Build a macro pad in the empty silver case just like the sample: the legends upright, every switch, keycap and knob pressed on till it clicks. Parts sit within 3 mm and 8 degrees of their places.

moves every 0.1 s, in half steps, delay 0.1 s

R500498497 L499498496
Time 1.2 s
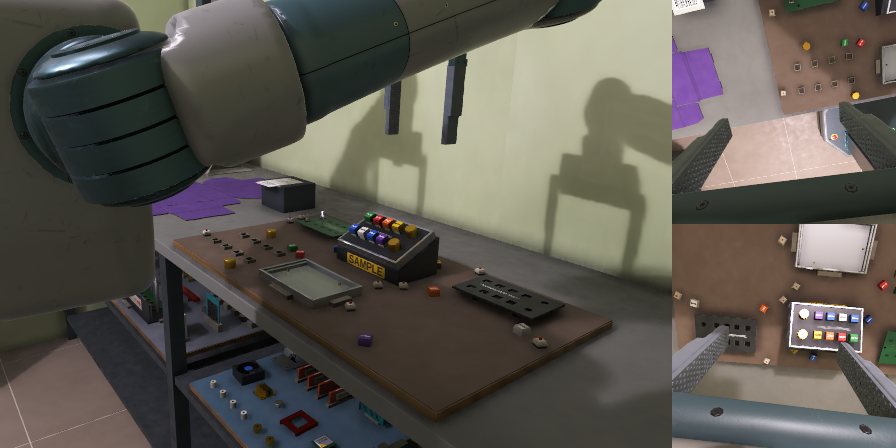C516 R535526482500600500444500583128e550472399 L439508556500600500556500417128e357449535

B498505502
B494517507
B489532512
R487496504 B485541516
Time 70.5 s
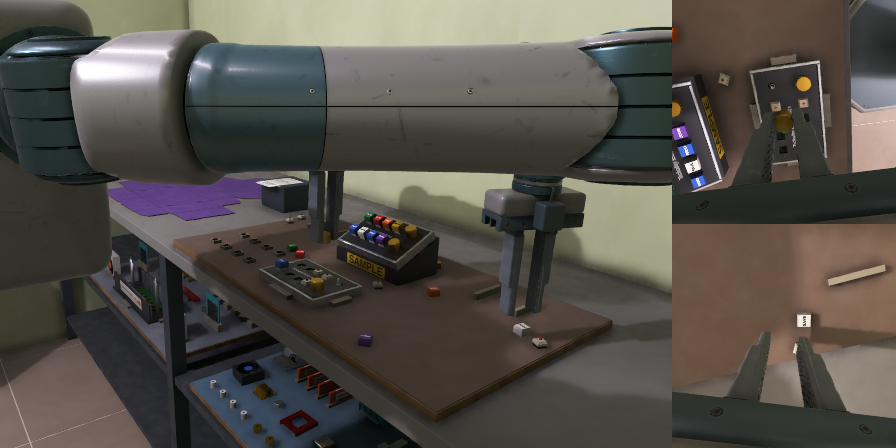C516 R570581430499600500597501523032e550503348 L499570474499600500421499439021e448506540

R523502487500504497500 L522504488
R512500492 L510502493
hold
hold
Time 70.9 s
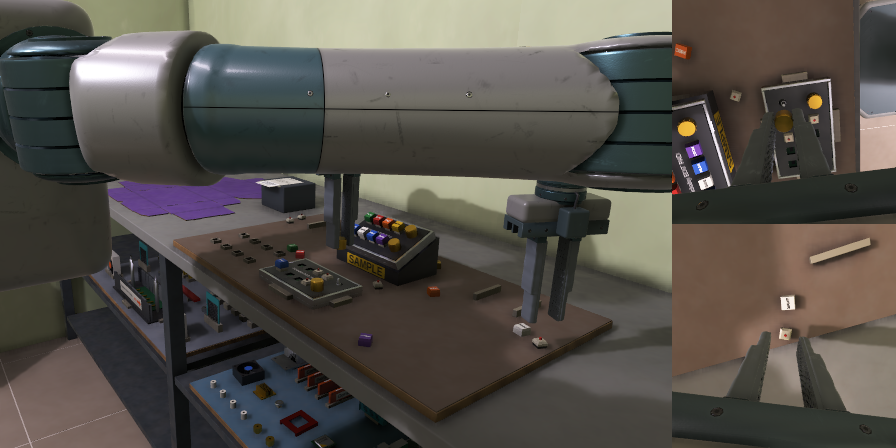C516 R575582428500600500598500521032e549504347 L503571472500600500421500439021e450506538

L497498500
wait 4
R497496503 L496498501
R496496504
hold
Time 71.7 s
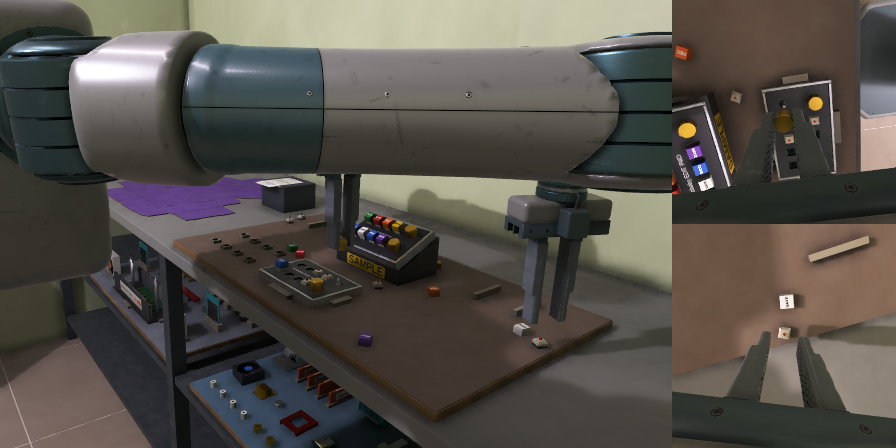C516 R575582428500600500598500521032e549504347 L503571472500600500421500439021e450506538

L497498503
hold
hold
L497498500
L497508500e500502500
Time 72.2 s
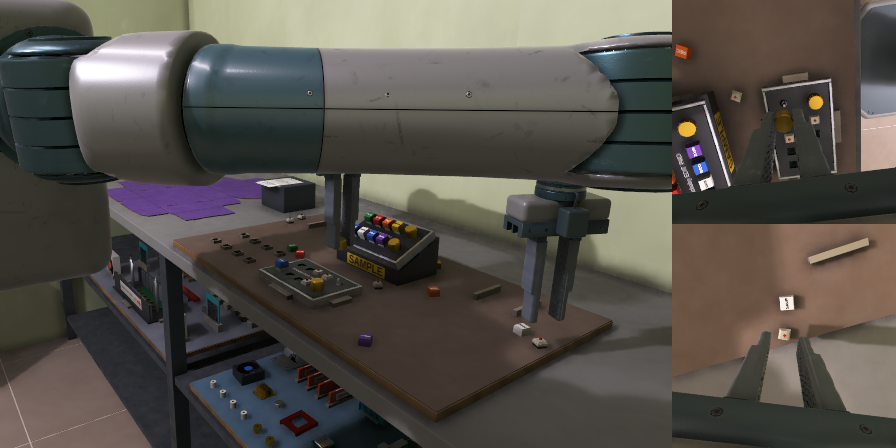C516 R575582428500600500598500521032e549504347 L503571472500600500421500439021e450506538

R497498500e501496507 L497524500e501510501
R497502500 L496542501
R499504501 L496554501
R499508499 L496554501
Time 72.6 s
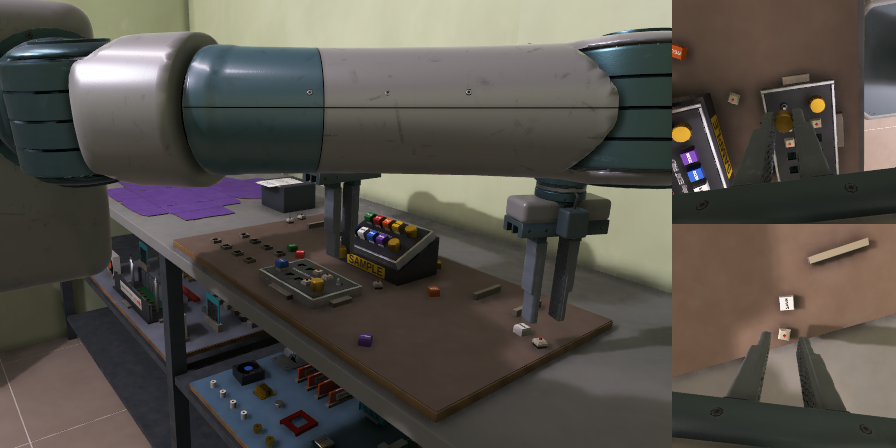C516 R575582428500600500598500521032e549503348 L503577472499600500421500439021e450509538

R499510499500502500500 L497546500
R499512499 L497534500
R499512501 L497524500
R499514501 L497518500
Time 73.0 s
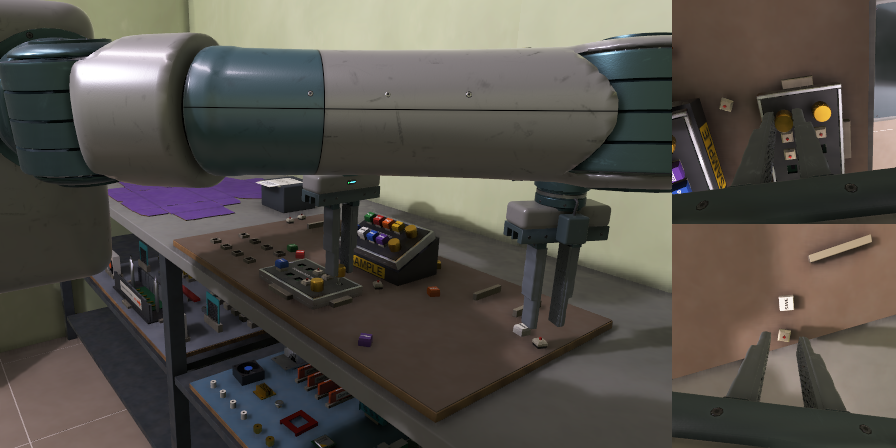C516 R575585428500600500598500520032e550504348 L503584472500600500421500439021e450514538

R499516501 L497518500
R497516500 L497518500
R497516500 L497520500
R497516500 L497520500
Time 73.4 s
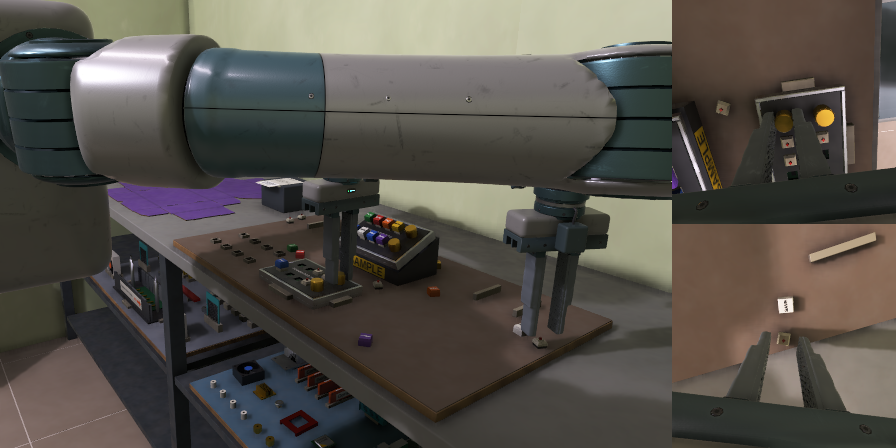C516 R575588428500600500598500520032e550506348 L503587472500600500421500439021e450516538

R497514500 L497526500
R499514501 L499524501500500500500
R499510501 L497512500
R499508501500500500490 L497502500
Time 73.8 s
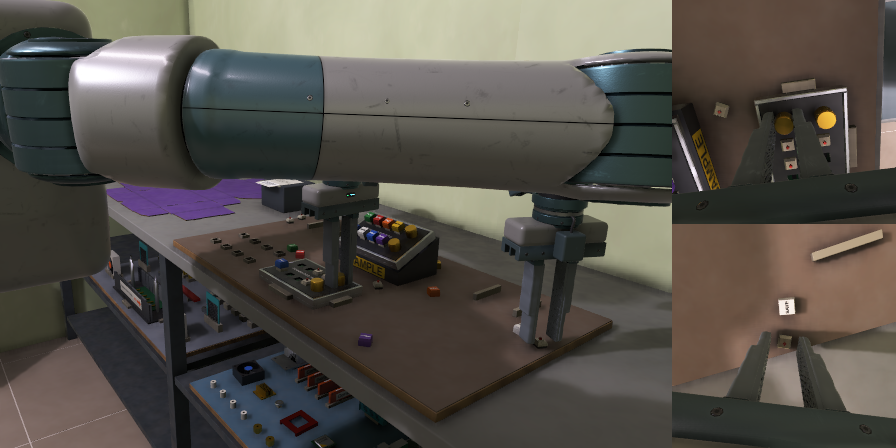C516 R575590428500600500598500520032e550507348 L503588472500600500420500439021e450517538

L497496500
L497494500
R497498500
hold
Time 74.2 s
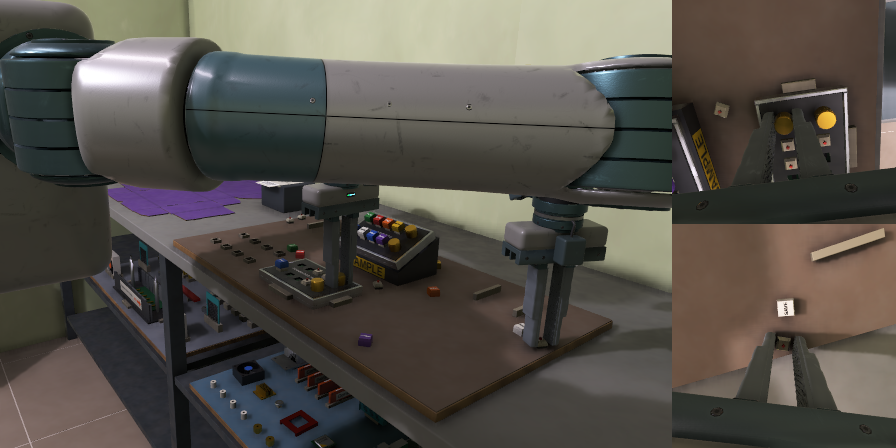C516 R575591428500600500598500520022e550507348 L503588472500600500421500439020e450517538

L496494501
hold
hold
hold
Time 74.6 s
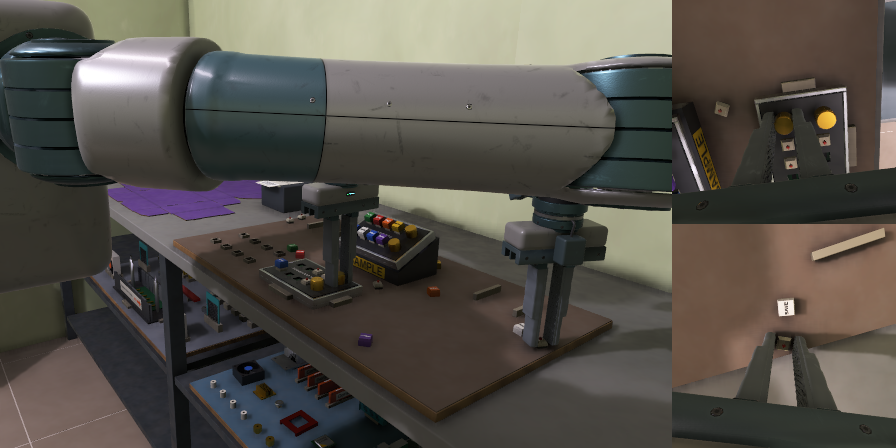C516 R575591428500600500598500520022e550507348 L503588472500600500421500439020e450516538

hold
R497498500 L497496500500500500510
L497498500500500500509
R497500500
hold
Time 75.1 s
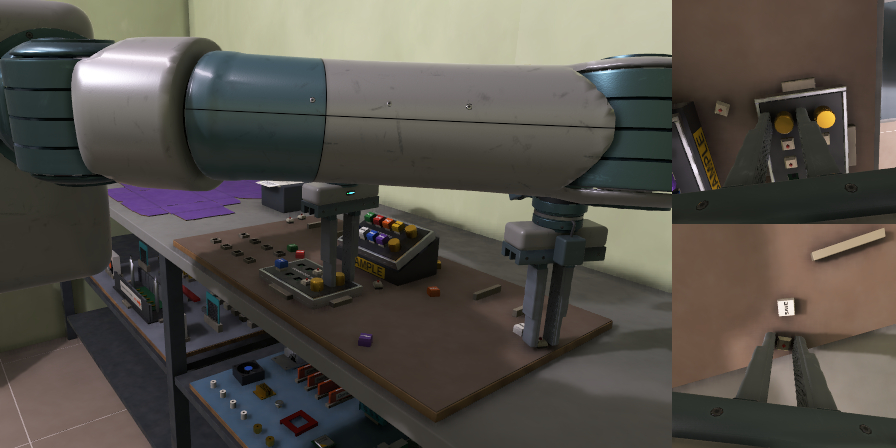C516 R575591428500600500598500520022e550507348 L503588472500600500421500439029e450516538

R497498500500500500497 L497490500
L497476500
R497496500500500500497 L492462512
L481458539500500500503
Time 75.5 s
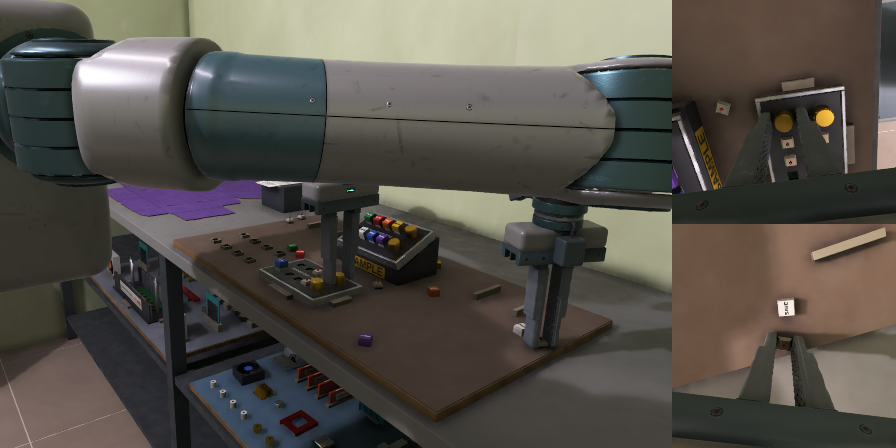C516 R575592428500600500598500520016e550507348 L503585472500600500421500439029e449515538

R497498500500500500495 L469460573500498500500
L459468607e426474570
R496490501500500500492e501496504 L456476631500496500500
R496474501500500500493 L459484642500496500500e401486576
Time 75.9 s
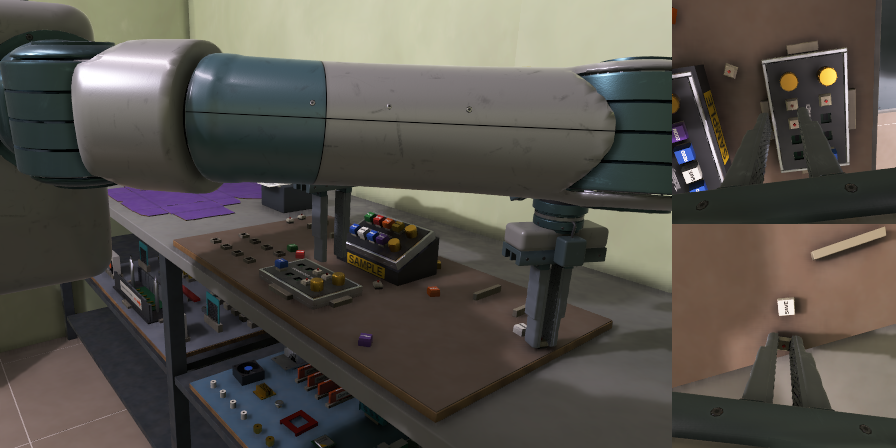C516 R575592428500600500598500520015e550508348 L498579488500600500421500438032e438510549

R490456507500500500493e501474507 L461486645500494500500
R475442517500498500500 L463494647500494500500
R451432536500496500500 L464494648500494500500
R419436557500490500500 L464498648501494501500
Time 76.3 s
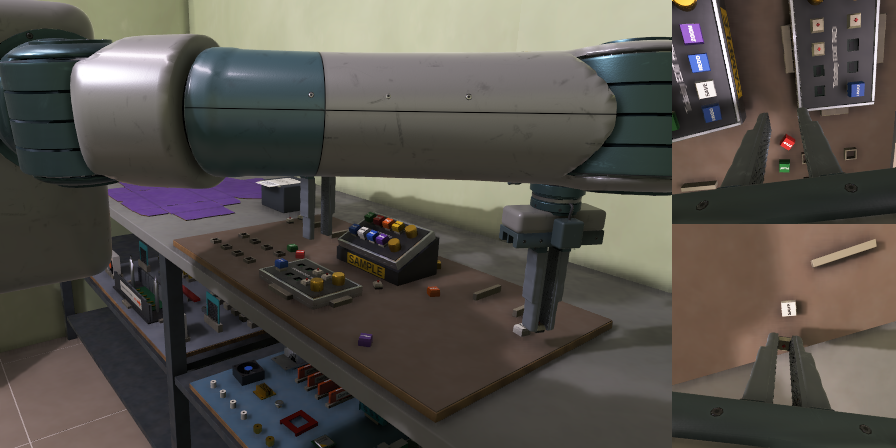C516 R572583431500600500598500521015e550503349 L492578513500600499423500436032e420509560

R396444573500486500500 L465500650503494500500
R383456582499482499500 L468500650503494500500
R378466586500482500500e507478582 L471502650501494499500
R377474587499482501500e505478595 L474504650
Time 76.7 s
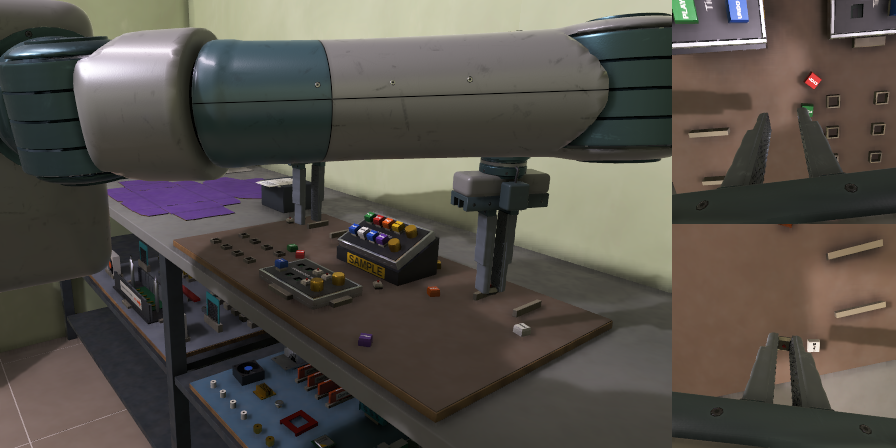C516 R553575444501600500596499530015e551499359 L486578538500600500426500433032e406509566

R375482586500480503500 L475506649501494499500
R375488586500480503500 L478506649
R375492586501480501500 L481506646503494500500
R375494586500480500500 L483508639503494500500e484500503
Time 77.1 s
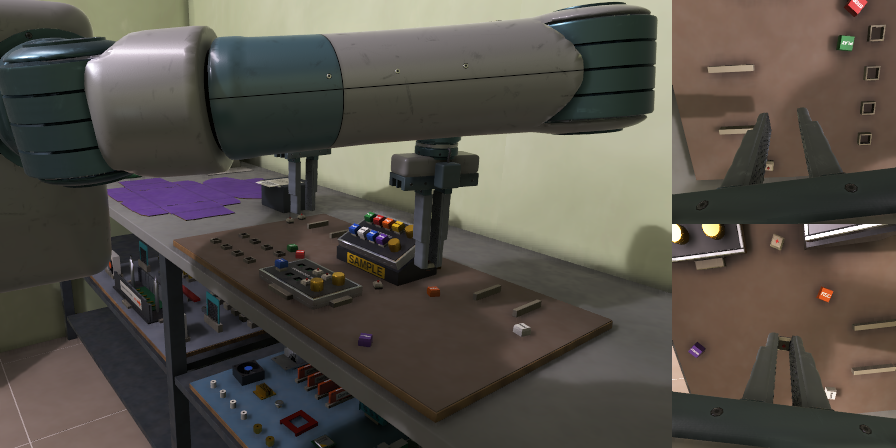C516 R533573459500600500592500540015e551497376 L483579564500600500428500431032e397510569

R377498587500480500500 L488508627
R375500589501480501500e475496628 L493508609501496499500
R378504586501480501500e470500624 L496506588501496499500
R384506580501482501500e463502623 L498504564
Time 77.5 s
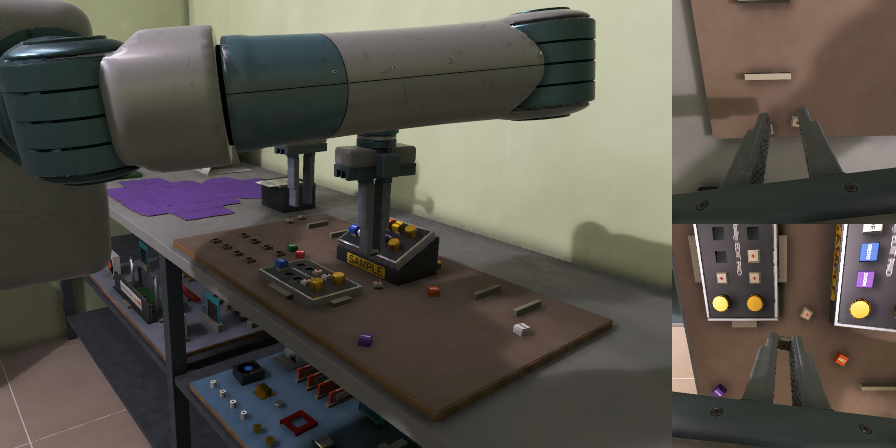C516 R512573474500600499586500551015e547495398 L481581584500600499429499429032e397511569

R394506571501484501500 L501502543503498500500
R408508562501486501500 L503500524
R427508547503488500500 L504500513
R446506535503490500500 L501498504
